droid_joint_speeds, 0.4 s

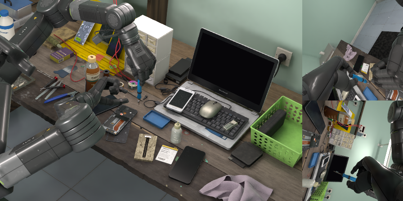R joints 141 3 -114 119 13 -64 56, 509 150 217, 96 5 -28, 2 97 24, 12, tips 15 28 125, 15 66 125, 6 44 74, -10 41 66, -22 39 60. L joints -39 138 81 89 117 -71 -20, 559 153 274, 14 15 -98, -44 89 7, 3, tips 15 -34 124, 16 -58 126, 7 -45 62, -10 -43 56, -22 -42 51. Torso joints 129. Camera 329 -1141 1264, 16 76 -63, 99 -15 7

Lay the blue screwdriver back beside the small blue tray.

[0.05, -0.02, 0.06, -0.09, 0.10, 0.06, -0.07, 0.88, 0.000, 0.000, 0.000, 0.000, 0.000, 0.000, 0.000, 0.000, 0.000, 0.000, 0.000, 0.000, 0.000, 0.000, 0.000, 0.00, 0.03, 0.01, -0.02, 0.03, -0.02, -0.03, 1.00, 0.000, 0.000, 0.000, 0.000, 0.000, 0.000, 0.000, 0.000, 0.000, 0.000, 0.000, 0.000, 0.000, 0.000, 0.000, 0.000]
